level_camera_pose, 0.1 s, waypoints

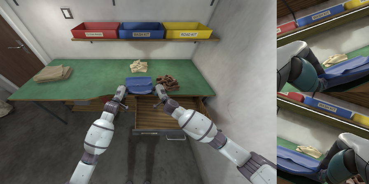R 132 603 552, -28 72 64, 0 -66 75, 0, tips 21 47 154, 29 63 155, 6 60 154. L -99 607 547, 27 71 65, 1 67 -74, 0, tips 19 -48 152, 25 -66 154, 5 -63 153. Base. Head 0 49. Camera 1464, 0 75 66, 100 0 0
R533651388472572564500434575000t500500500i500500500m500500500 L475652387527571565501567426000t500500500i500500500m500500500 B500500500 E500500

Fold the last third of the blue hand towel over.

R532646392472579555499443582001t505535485i499474489m500492495 L475647390527579555501557418000t506470487i504522490m502509496 B501500500 E503499
